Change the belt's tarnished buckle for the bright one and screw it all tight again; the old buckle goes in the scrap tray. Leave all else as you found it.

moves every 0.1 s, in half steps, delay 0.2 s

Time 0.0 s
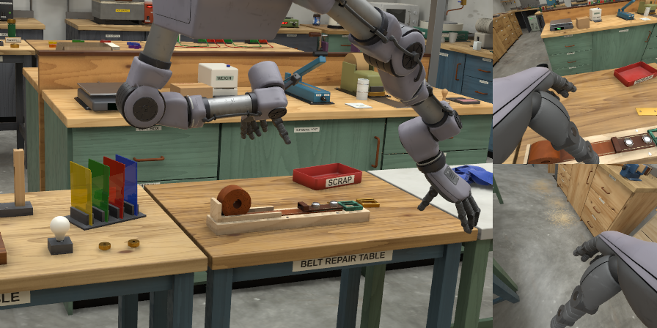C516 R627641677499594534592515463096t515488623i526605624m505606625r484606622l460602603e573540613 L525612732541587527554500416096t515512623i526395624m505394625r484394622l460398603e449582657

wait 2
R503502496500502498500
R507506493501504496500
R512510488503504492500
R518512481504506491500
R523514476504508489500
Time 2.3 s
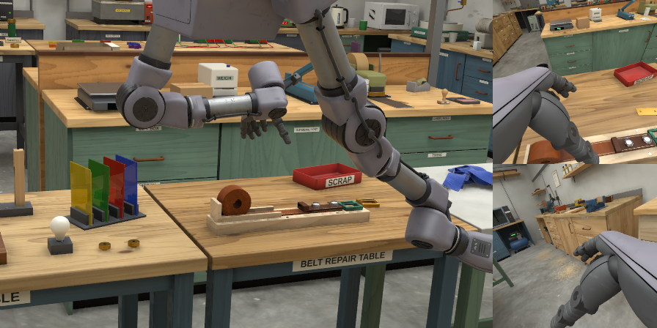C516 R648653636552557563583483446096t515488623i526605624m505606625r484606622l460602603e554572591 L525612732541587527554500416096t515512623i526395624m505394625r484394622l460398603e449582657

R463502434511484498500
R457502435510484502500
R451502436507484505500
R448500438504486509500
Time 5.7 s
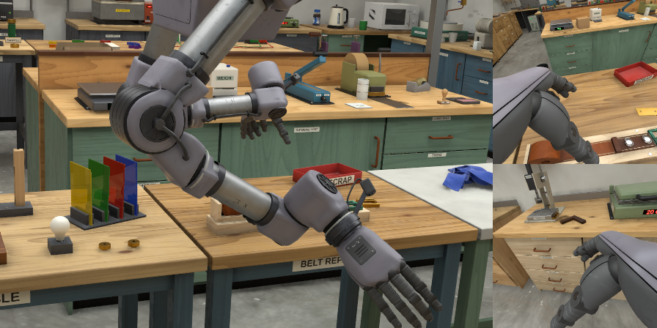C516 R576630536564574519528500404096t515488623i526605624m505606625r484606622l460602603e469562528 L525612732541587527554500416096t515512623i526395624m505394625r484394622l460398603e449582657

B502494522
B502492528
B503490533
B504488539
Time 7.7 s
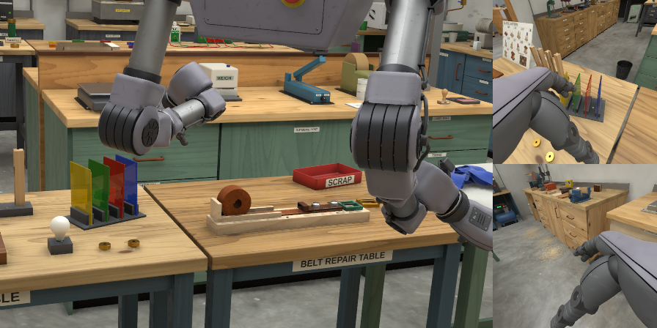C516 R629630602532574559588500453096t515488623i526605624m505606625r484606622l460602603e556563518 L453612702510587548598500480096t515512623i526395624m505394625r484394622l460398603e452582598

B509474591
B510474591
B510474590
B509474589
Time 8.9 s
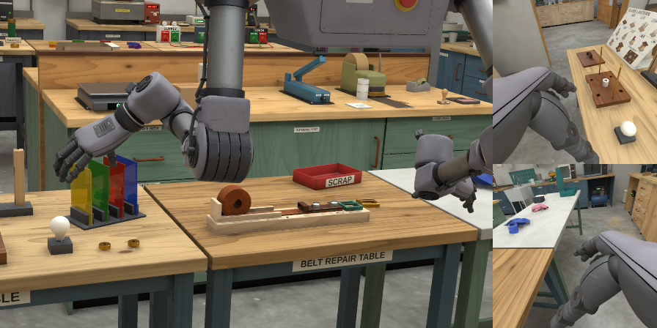C516 R620630683482574565596500527096t515488623i526605624m505606625r484606622l460602603e626563572 L424612633474587541585500553096t515512623i526395624m505394625r484394622l460398603e496582557

B507480571
B506481566
B506482563
B506483560
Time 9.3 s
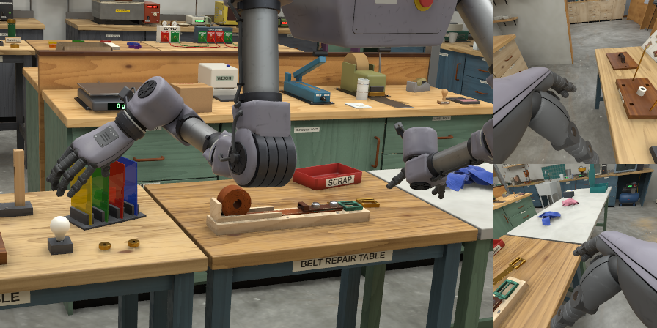C516 R606630703467574559587500549096t515488623i526605624m505606625r484606622l460602603e638563601 L427612610465587534570500572096t515512623i526395624m505394625r484394622l460398603e516582553

B506484555
B505485550
B504487545
B503488541
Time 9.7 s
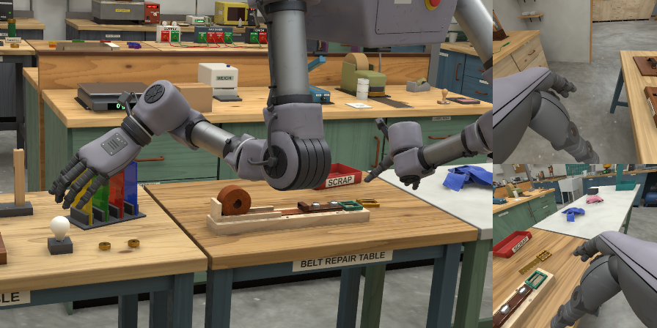C516 R595630715459574553579500561096t515488623i526605624m505606625r484606622l460602603e641563615 L431612597461587529559500581096t515512623i526395624m505394625r484394622l460398603e526582552

B503490535
B503491531
B502493524
B501494519
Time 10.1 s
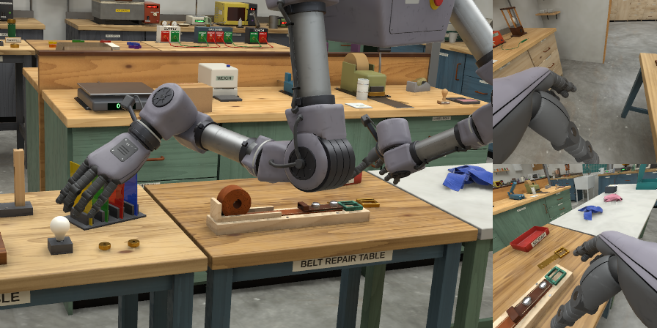C516 R585630722453574548572500570096t515488623i526605624m505606625r484606622l460602603e642563630 L436612586458587524549500587096t515512623i526395624m505394625r484394622l460398603e536582553

B501496513
B501498508
hold
hold
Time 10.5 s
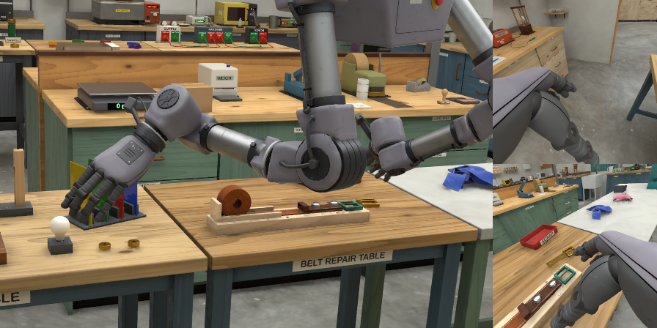C516 R580630725451574546568500573096t515488623i526605624m505606625r484606622l460602603e642563637 L438612582456587522544500590096t515512623i526395624m505394625r484394622l460398603e541582554

hold
hold
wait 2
Rr501484501l501495502
Rr504456492l506472506
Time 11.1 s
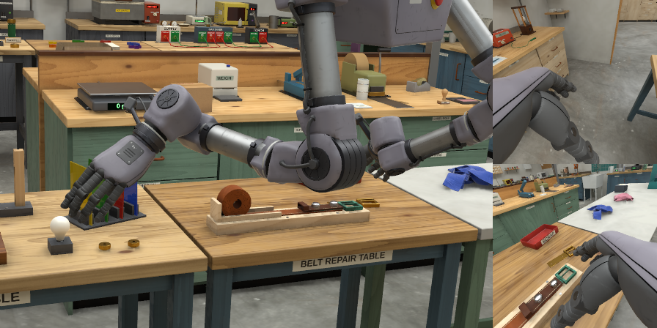C516 R580630725451574546568500573096t515488623i526605624m505606625r484606622l460602603e642562637 L438612581456587521544500590096t515512623i526395624m505394625r484394622l460398603e541582554

Rr505439464l512444490
Rr503455448l511444461
Rl505470454
Rr500497482l501495472
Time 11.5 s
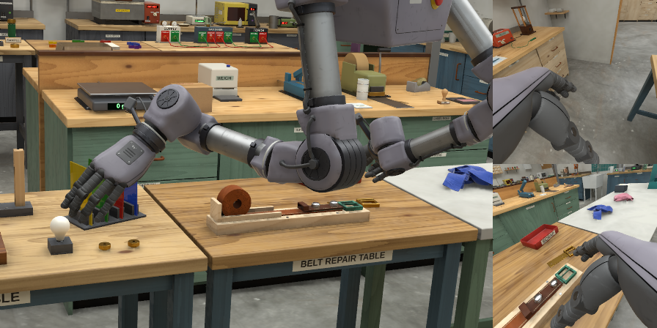C516 R580630725451574546568500573096t515488623i526605624m505606625r489547598l470554602e642562637 L438612581456587521544500590096t515512623i526395624m505394625r484394622l460398603e541582554

Rr500499494l500500491
R500500502500502500500t500501500i500499500m500499500r500501496l500500496
R488510512493518493500t500504501i500496501m500495500
R471524525482542485500t500507501i499493501m500492500
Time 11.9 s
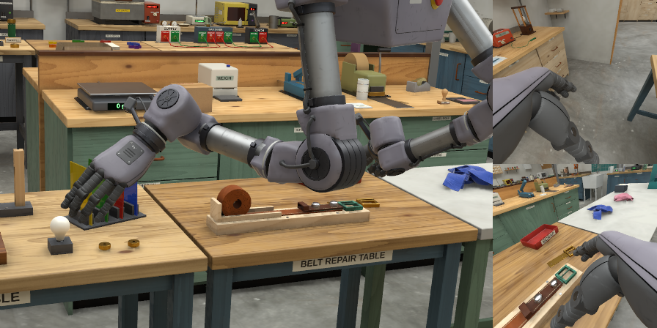C516 R580630725451574546568500573096t515488623i526605625m505606625r489539568l473537562e642563637 L438612581456587521544500590096t515512623i526395624m505394625r484394622l460398603e541582554

R448540539471566481500t500509501i499491501m500490500l500500499
R436552549459582478500t500510500i499490500m500490500
R429556556450590483500t500511500i499490500m500490500
R428556560445594490500t500511500i499490500m500490500
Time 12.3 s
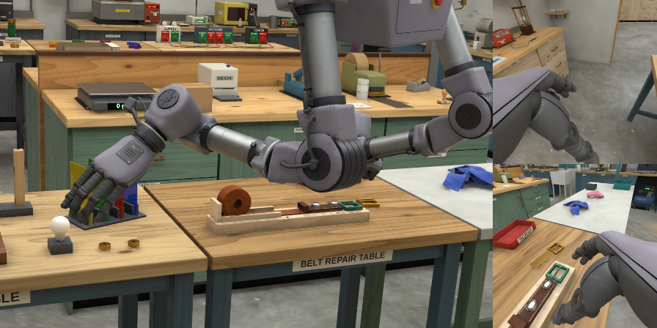C516 R575636731474584547588500547084t515497624i525596626m505596625r489540566l473538560e624574639 L438612581456587521544500590096t515512623i526395624m505394625r484394622l460398603e541582554

R436554564446594496500t500511500i499490500m500489500
R444548561449588503500t500511500i499490500m500489500
R461542546456574506500t500511500i499490500m500489500
R479536529468556508500t500510500i499490500m500489500
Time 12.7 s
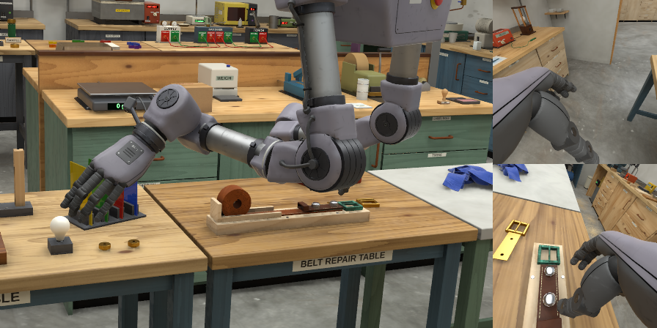C516 R562649742502598520599501484057t515511624i524582626m505583625r489540566l473537560e590586671 L438612581456587521544500590096t515512623i526395624m505394625r484394622l460398603e541582554

R494526509481534507500t500508500i499494500m500495500
R497510504t500502500i500496500m500496500
Rt500502500
R500500500500500502500t500504499i500496499m500496499r500500499
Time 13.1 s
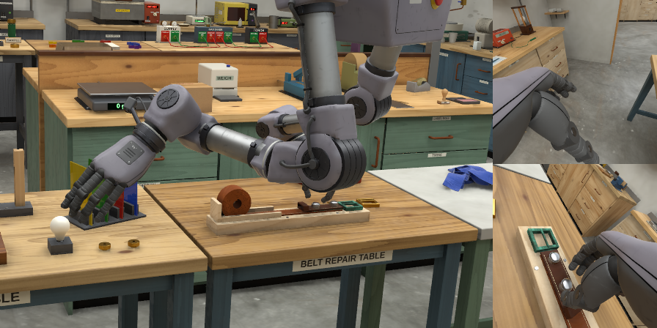C516 R558656746501600500587499451034t515522624i523572626m505572625r489540566l473537559e577581694 L438612582456587521544500590096t515512623i526395624m505394625r484394622l460398603e541582554

Rt499500500i500499500m500499500r500500499
Rt500501500r500499500
Ri500501500r500500501
R500504500
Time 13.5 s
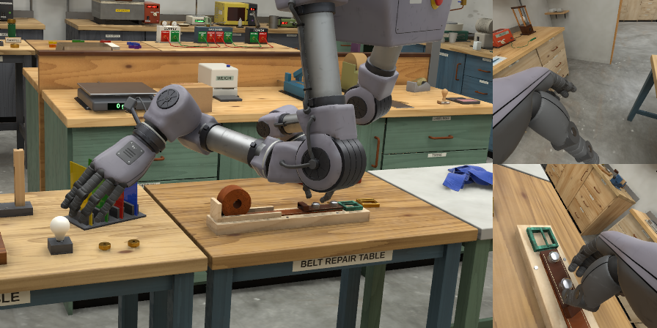C516 R558656746500600500587500451031t515524624i522569626m505569625r489540566l473537559e577581695 L438612581456587521544500590096t515512623i526395624m505394625r484394622l460398603e541582554

R500508502
R500510502
R498510500
R500512498
R500512500
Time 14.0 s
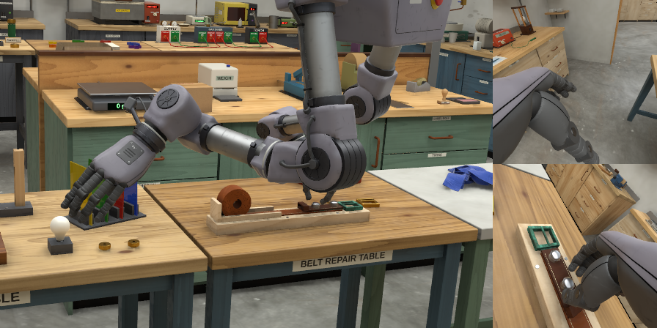C516 R558657746500600500587500451030t515524624i522569625m505569625r489540567l473537559e576581695 L438612581456587521544500590096t515512623i526395624m505394625r484394622l460398603e541582554

R500510502
R500506500
R500506498
R500508500
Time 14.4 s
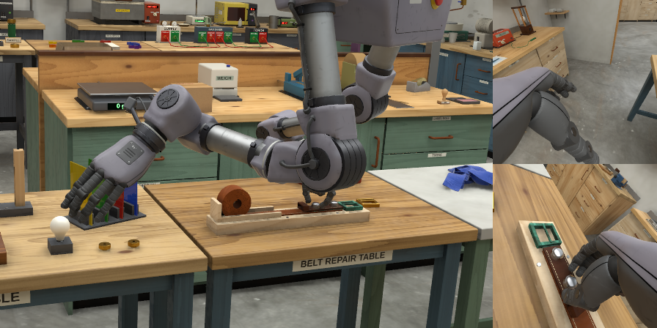C516 R558659746500600500587500451030t515524624i522569625m505569625r489540567l473537559e575580696 L438612581456587521544500590096t515512623i526395624m505394625r484394622l460398603e541582554

R500508500
R500500500
hold
R500500500
